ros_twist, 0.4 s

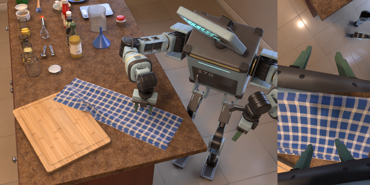R 573 -210 84, -4 -7 -100, -32 95 -6, 56. L 539 232 141, 0 -20 -98, -100 1 -1, 60. Camera 1617 272 1273, -66 -32 -68, -47 88 3

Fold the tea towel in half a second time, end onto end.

right_twist: {linear: {x: 0.005, y: 0.225, z: -0.048}, angular: {x: 0.10, y: -0.10, z: -0.52}}
right_gripper: {position: 0.053}
left_twist: {linear: {x: 0.000, y: 0.000, z: 0.000}, angular: {x: 0.00, y: 0.00, z: 0.00}}
left_gripper: {position: 0.059}
